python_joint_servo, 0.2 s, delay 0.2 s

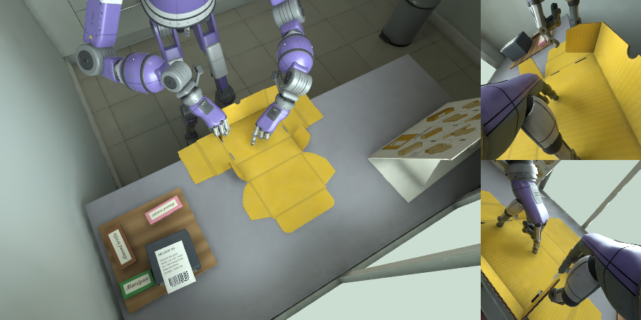R joints 30 37 -31 119 21 -61 23, 458 -120 76, 16 7 -98, 91 38 17, 17, tips 16 25 124, 15 71 125, 6 43 74, -10 40 66. L joints 54 17 -39 76 59 -67 -46, 508 29 13, 1 -1 -100, -30 95 -1, 72, tips 15 14 122, 15 -103 124, 6 -44 75, -10 -40 66. Torso joints 479. Base. Camera 920 -320 935, -35 22 -91, 48 88 3
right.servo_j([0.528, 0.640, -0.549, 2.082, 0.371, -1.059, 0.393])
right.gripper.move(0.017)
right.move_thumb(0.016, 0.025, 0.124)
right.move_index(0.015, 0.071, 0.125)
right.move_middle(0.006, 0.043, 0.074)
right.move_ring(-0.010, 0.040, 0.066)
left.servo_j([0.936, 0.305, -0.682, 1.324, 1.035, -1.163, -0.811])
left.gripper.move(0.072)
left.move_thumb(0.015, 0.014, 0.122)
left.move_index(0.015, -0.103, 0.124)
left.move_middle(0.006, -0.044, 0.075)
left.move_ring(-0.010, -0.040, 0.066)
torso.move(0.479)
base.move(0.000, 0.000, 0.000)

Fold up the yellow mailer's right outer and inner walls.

right.servo_j([0.355, 0.632, -0.408, 2.176, 0.148, -1.109, 0.605])
right.gripper.move(0.029)
right.move_thumb(0.015, 0.016, 0.124)
right.move_index(0.014, 0.078, 0.125)
right.move_ring(-0.010, 0.040, 0.067)
left.servo_j([0.932, 0.299, -0.688, 1.292, 1.038, -1.154, -0.841])
left.gripper.move(0.057)
left.move_thumb(0.011, 0.008, 0.123)
left.move_index(0.018, -0.091, 0.127)
